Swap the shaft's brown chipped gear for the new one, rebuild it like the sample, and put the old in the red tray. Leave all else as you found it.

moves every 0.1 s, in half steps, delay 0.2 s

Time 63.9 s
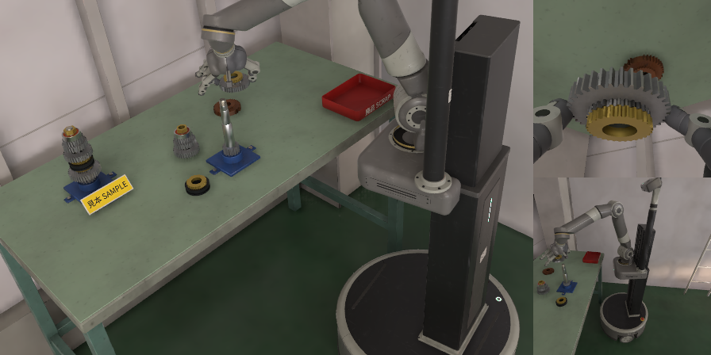C538 R451721653499583555400500498084t500442676i530595676m500550678r470603673e544632600

R487444412498498500500
R487444412500498500500
R487460416
R489482422500498500500
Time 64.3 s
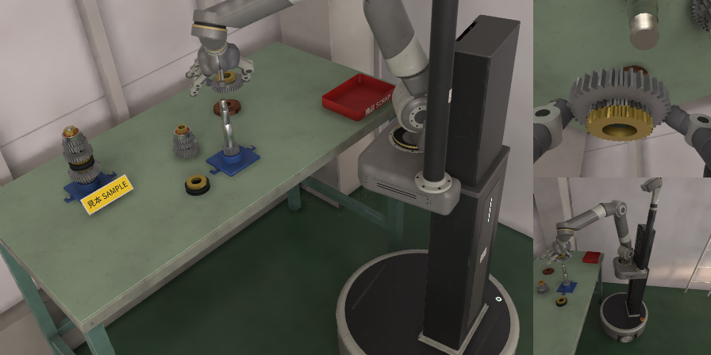C538 R448710636498584555400499497084t500442676i530595677m500550678r470603673e546631596

R493502445
R497516473500498498500
R499516494
hold
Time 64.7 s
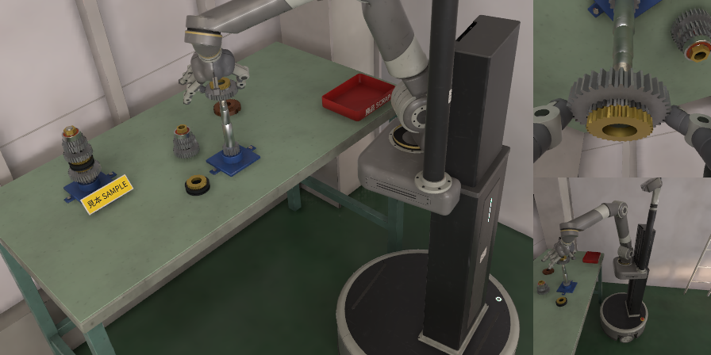C538 R446711624498584555400500495084t500442676i530595677m500550678r470603673e544632594

R502496500
hold
hold
R502508502
R501522504
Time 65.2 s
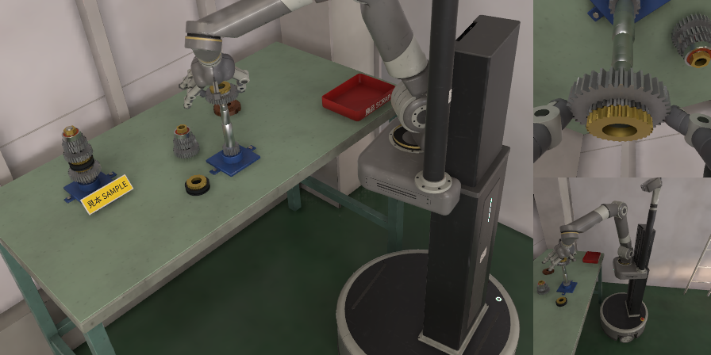C538 R446712624498584555400500495084t500442676i530595677m500550678r470603673e543632594

R499536504
R500546500
R500552498
R500552498
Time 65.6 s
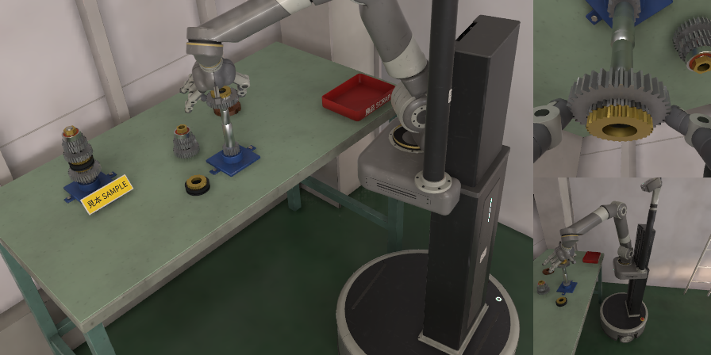C538 R446721625498584555400500496084t500442676i530595677m500550678r470603673e541633594

R500552500
R500552500
R500550498
R502550498
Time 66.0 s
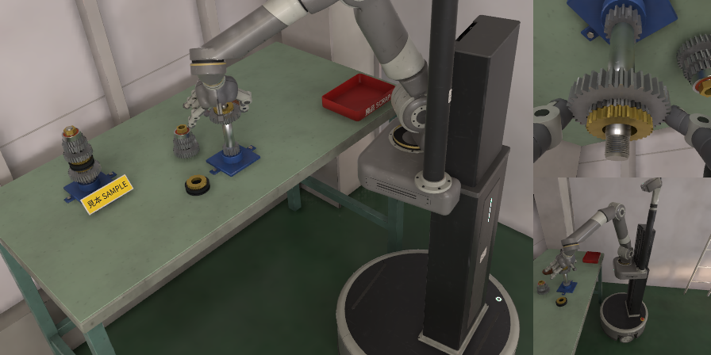C538 R445732625498584555400500496084t500442676i530594677m500550678r470603673e537635594

R500552500
R502552502
R502548502
R500542502
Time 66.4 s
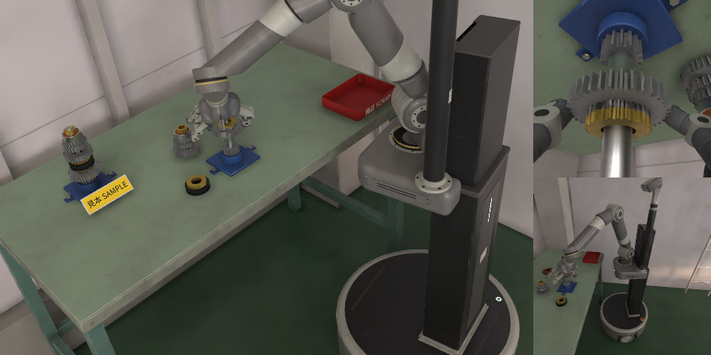C538 R445746625498584555400500495084t500442676i530594677m500550678r470603673e532637593

R500534502
R500522502
R502508502
hold
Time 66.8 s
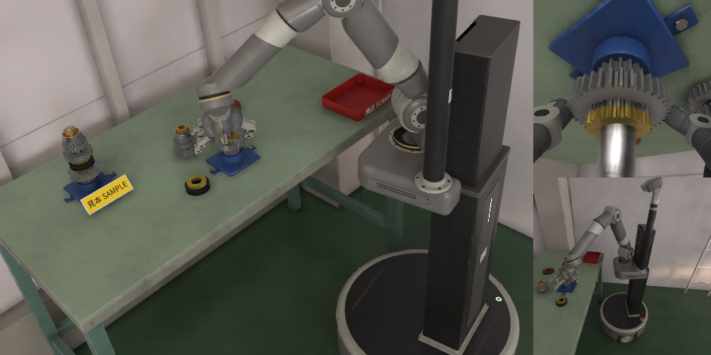C538 R445754625498584555400500496084t500442676i530594677m500550678r470603673e527639593

hold
R500496500
hold
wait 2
R499500504t500523498m500465493r500503498
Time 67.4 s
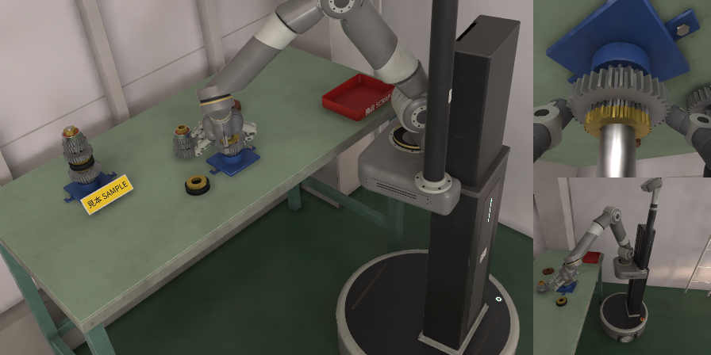C538 R445754625497584555400500495084t500442676i530594677m500550678r470603673e528639593

R499502504t500504500m500494500r500501500
Rt500499500m500501500
R501500504t500498500m500502500
R501490504t500498500m500503500r500500501
R502474502t500496500i500506497m500507500r500503498
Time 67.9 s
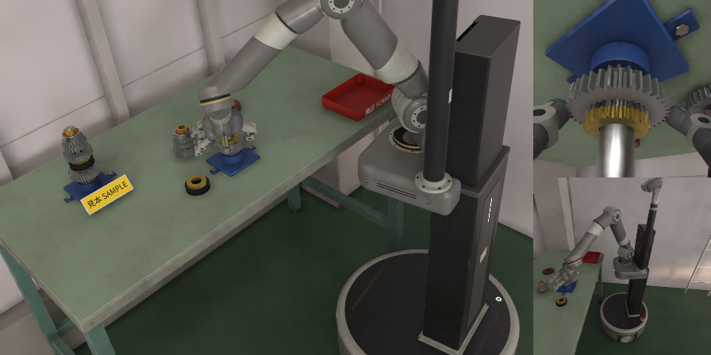C538 R445755625497584555400500495089t500439676i530594677m500552678r470603673e528639593

R500448500t500494500i500517491m500509500r500512492
R500426498t500497500i500520488m500507500r500513491
R502410500t500501500i500519487m500503500r500510493
R502404500i500514490r500511491
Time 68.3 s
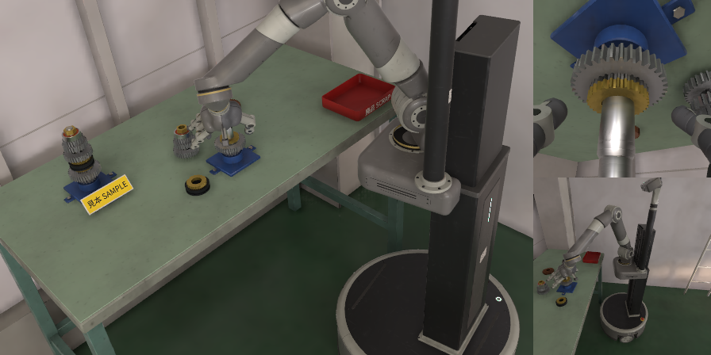C538 R445744625497584555400500495102t500435676i530609669m500560678r470611668e533637594

R500400500i500510492r500509492
R498402500500502500500r500507494
R493414494496502499500r500505496
R487436485492502498500
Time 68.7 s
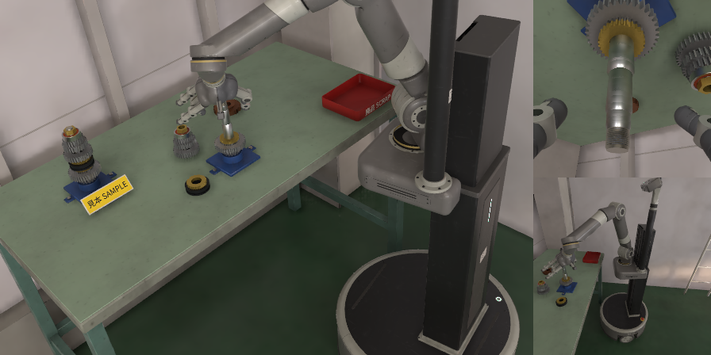C538 R445719625497584554400499496100t500437676i530624658m500560678r470623658e541633594

R472480468482504500500i500501499
R459522453473508501500
R452542447467508499500
R450546443465508499500
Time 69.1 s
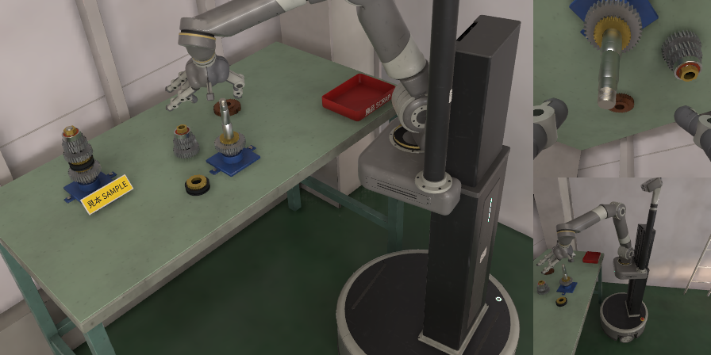C538 R440716618499590543400499499100t500437676i530624657m500560678r470624658e537634595

R454546446465508501500
R455550450465508503500
R461554459465508503500
R467562463467506501500
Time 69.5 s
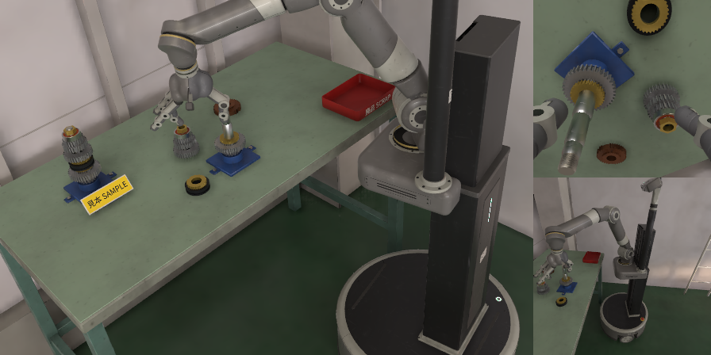C538 R428728604501599515400500506100t500437676i530625657m500560678r470624658e526640597

R472574468477504501500
R475586472487502502500
R484588478
R492582488
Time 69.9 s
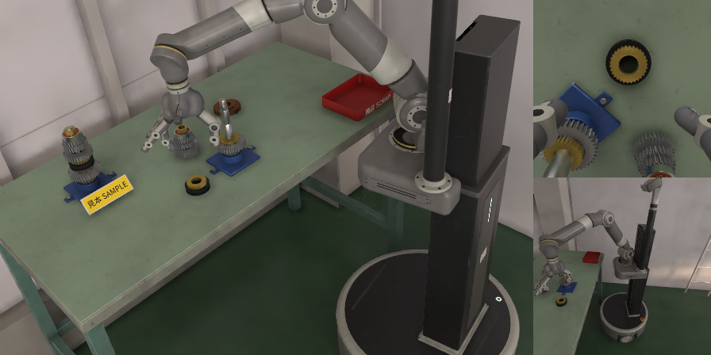C538 R422742598501600501400501508100t500437676i530625657m500560678r470624658e517647600

R499560496
R500536498
R500516500
R500504500500500502500
